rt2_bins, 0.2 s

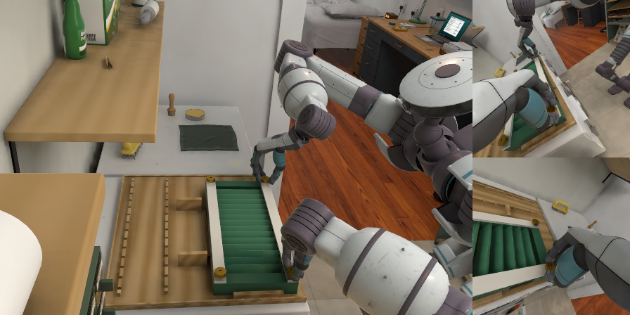R 570 -166 78, 3 -2 -100, 76 -64 4, 17, tips 20 39 153, 34 76 155, 8 77 154. L 580 249 78, -1 -4 -100, 6 100 -4, 17, tips 24 -39 152, 33 -75 154, 9 -78 154. Base. Camera 873 1059 825, -14 -87 -48, -99 12 7

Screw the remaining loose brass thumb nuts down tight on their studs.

0 128 128 128 128 128 128 246 123 115 131 130 137 130 128 134 130 128 127 128 127 128 130 246 132 142 132 129 122 130 128 123 130 128 128 128
